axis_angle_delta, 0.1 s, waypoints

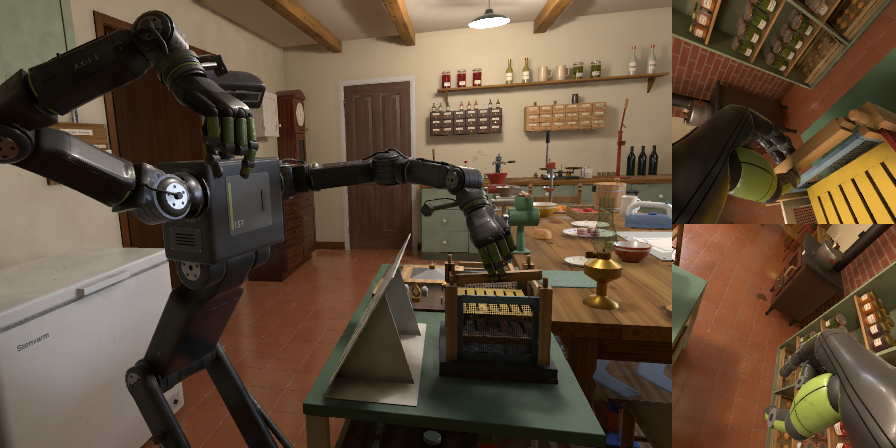R 375 -359 487, 0 0 -100, 100 0 0, 22, tips 15 21 124, 15 72 125, 6 43 74, -10 40 66, -21 39 60. L 677 100 234, 34 12 -93, -34 94 0, 12, tips 15 -34 125, 24 -60 126, 6 -61 125, -10 -41 65, -21 -39 58. Base. Camera 846 -871 514, -49 85 -17, 87 49 -4

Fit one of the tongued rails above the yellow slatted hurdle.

right position: 0.0 0.1 0.0; rotation: -0.71 -0.70 0.10 0.1; gripper: 2.2; thumb: 0.0 0.0 0.0; index: 0.0 0.0 0.0; middle: 0.0 0.0 0.0; ring: 0.0 0.0 0.0; little: 0.0 0.0 0.0
left position: 0.0 0.1 -0.2; rotation: -0.30 0.93 0.19 0.8; gripper: 0.8; thumb: 0.0 -0.3 -0.1; index: 0.0 0.1 0.0; middle: 0.0 0.1 -0.1; ring: 0.0 0.0 -0.1; little: 0.0 0.0 0.0
base: 0.0 0.0 0.1
